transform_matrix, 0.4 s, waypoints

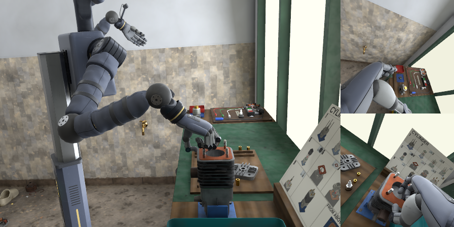R 200 -633 220, 9 1 -100, 82 -56 7, 16, tips 17 25 107, 17 69 108, 6 44 74, -10 39 67, -21 39 59. L 479 373 554, 64 -54 -54, -44 -84 32, 96, tips 15 12 123, 21 -106 124, 4 -106 125, -13 -107 122, -28 -104 102. Base. Camera -274 -1347 576, 45 86 -26, 88 -48 -7
right matrix: 0.558 0.825 0.091 0.200 0.827 -0.561 0.013 -0.633 0.062 0.068 -0.996 0.220; gripper: 0.016; thumb: 0.017 0.025 0.107; index: 0.017 0.069 0.108; middle: 0.006 0.044 0.074; ring: -0.010 0.039 0.067; little: -0.021 0.039 0.059
left matrix: 0.629 -0.443 0.639 0.479 -0.037 -0.838 -0.545 0.373 0.777 0.319 -0.543 0.554; gripper: 0.096; thumb: 0.015 0.012 0.123; index: 0.021 -0.106 0.124; middle: 0.004 -0.106 0.125; ring: -0.013 -0.107 0.122; little: -0.028 -0.104 0.102
base: 0.000 0.000 0.000

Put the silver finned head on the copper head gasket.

right matrix: 0.559 0.824 0.095 0.199 0.826 -0.563 0.024 -0.635 0.073 0.065 -0.995 0.266; gripper: 0.015; thumb: 0.017 0.026 0.107; index: 0.017 0.068 0.108; ring: -0.010 0.040 0.067
left matrix: 0.629 -0.443 0.639 0.479 -0.038 -0.838 -0.544 0.371 0.777 0.317 -0.544 0.555
